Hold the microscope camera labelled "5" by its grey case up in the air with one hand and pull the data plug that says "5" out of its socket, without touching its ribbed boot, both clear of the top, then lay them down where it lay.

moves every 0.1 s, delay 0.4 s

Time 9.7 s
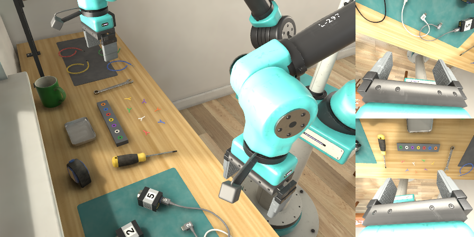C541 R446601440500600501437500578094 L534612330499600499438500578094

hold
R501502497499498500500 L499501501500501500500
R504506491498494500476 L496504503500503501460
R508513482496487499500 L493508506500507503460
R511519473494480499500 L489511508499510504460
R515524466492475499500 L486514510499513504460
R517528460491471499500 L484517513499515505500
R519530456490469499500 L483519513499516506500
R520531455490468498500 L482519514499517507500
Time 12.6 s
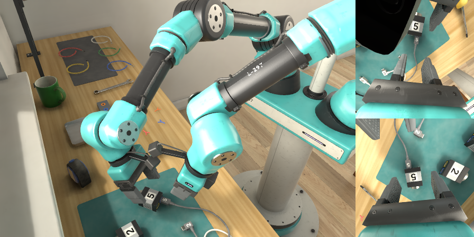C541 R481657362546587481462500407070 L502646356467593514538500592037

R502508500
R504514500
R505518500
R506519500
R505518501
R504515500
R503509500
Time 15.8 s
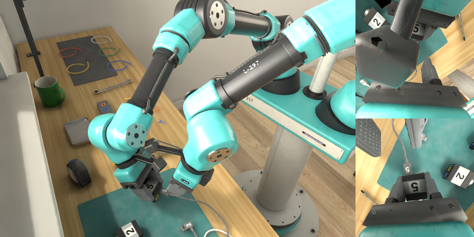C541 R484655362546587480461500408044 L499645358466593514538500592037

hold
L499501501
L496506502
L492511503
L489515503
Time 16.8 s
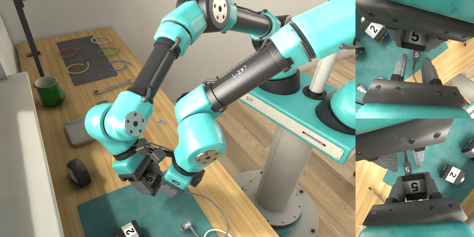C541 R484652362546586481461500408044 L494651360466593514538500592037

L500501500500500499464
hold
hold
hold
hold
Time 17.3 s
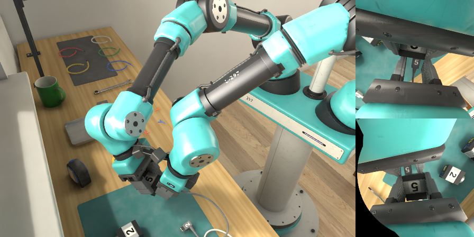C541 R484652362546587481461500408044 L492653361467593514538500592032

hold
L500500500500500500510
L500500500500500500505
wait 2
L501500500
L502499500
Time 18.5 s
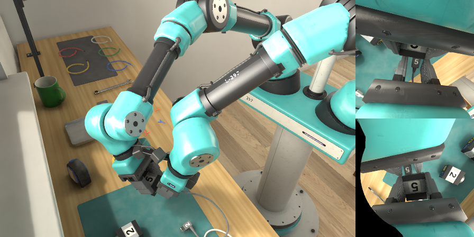C541 R484651362546586481461500408044 L493653361467593514538500593032

L500500500500500500468
hold
hold
hold
hold
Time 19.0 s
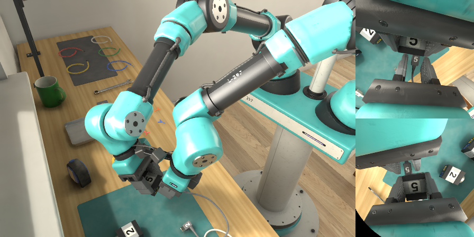C541 R484652362546586481461500408044 L494653361466593514539500592027

hold
hold
hold
L501500499
L504500498
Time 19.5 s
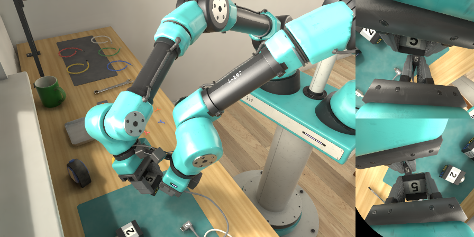C541 R484651362546586481461500408044 L494653361466593514539500592015

L507500497
L511500496
L514500495
L515500494
L510499496
L506500497
L503500498
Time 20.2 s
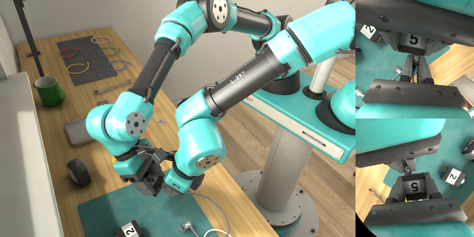C541 R485652361547586480461500408044 L496653360466593514539500592015

hold
hold
hold
R500509500 L501509502498500496500
R500518500 L502519504496499491500
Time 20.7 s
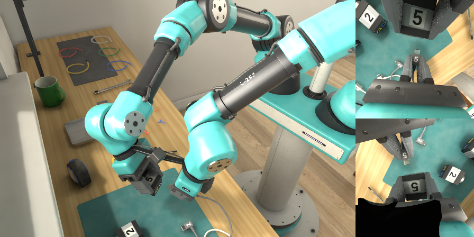C541 R484651362546586481461500408044 L501653358466593514539500592015

R500527500500499500500 L502527506495499488500
R500529500 L503530506495500487500
R500528501 L502529504496500489500
R500522501 L501523503497499493500
R500514500 L501515502498499497500
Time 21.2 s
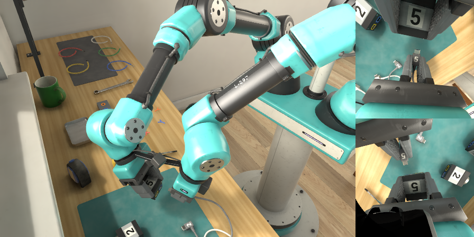C541 R484659362546586481462500408044 L501660359477597509538500592015

R500508500 L500509501499500499500
R499503500
hold
hold
R500501500500500500526 L500501500500500500526
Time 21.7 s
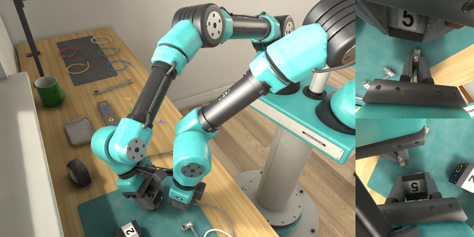C541 R485669362547586481462500407044 L502671361489599504537500593015

hold
hold
hold
hold
hold
R500498500 L500498500
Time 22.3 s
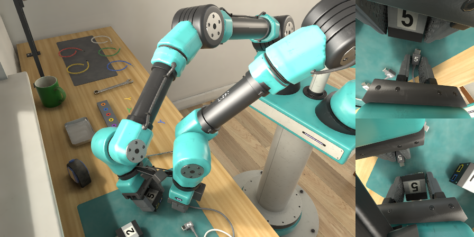C541 R484670362546587481462500407061 L502671361489599504538500593032

R500491500 L500490500
R500481500 L501481499
R500471503 L505472497
R501467506500500500524 L509467495500500500540
R501464509 L512463492500500500540
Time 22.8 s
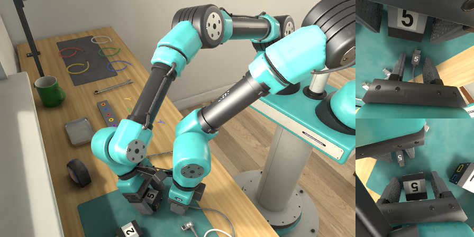C541 R484669362547586481462500407070 L502670361489599504538500593041

R501466509 L514466491500500499540
R501473507 L512474493500500500539
R501484504 L508485495
R500493502 L504493497
hold
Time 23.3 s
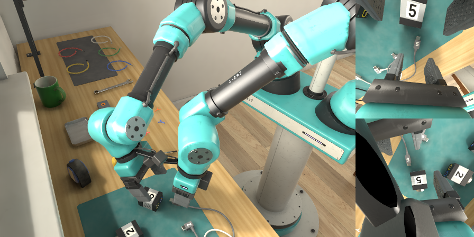C541 R485652365546587481462500408089 L506653358489599504537501593059

hold
hold
hold
hold
hold
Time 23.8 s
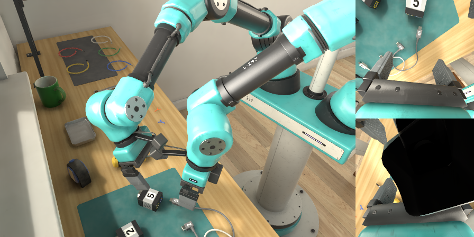C541 R485646366546587481462500408094 L509647356488599504537501593094

hold
hold
hold
hold
hold
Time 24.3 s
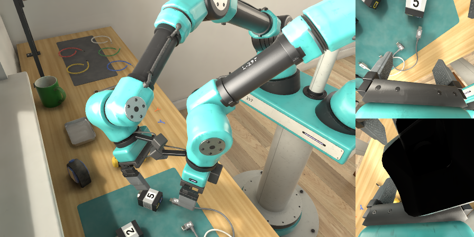C541 R485646366546587481462500408094 L509647356488599504537501593094

hold
hold
hold
hold
hold
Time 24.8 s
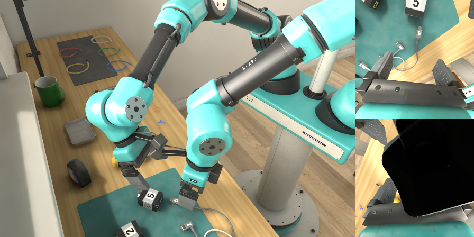C541 R485646366546587481462500408094 L509647356488599504537501593094

done
